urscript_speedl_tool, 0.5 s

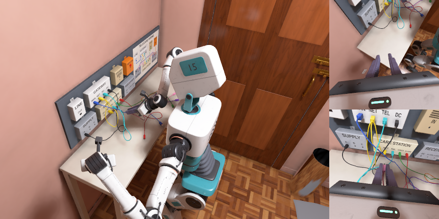R -159 939 1041, -71 62 33, 42 0 91, 12. L -233 883 619, -15 81 57, 97 0 25, 31. Base. Camera 1117, 4 66 75, 100 -6 0

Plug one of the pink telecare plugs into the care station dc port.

speedl(in_tool([0.005, -0.012, 0.121, 0.00, 0.00, 0.00]), a=5) # right
rq_move(255) # right
speedl(in_tool([0.000, 0.000, 0.000, 0.00, 0.00, 0.00]), a=5) # left
rq_move(194) # left
set_base([0.000, 0.000, 0.000])
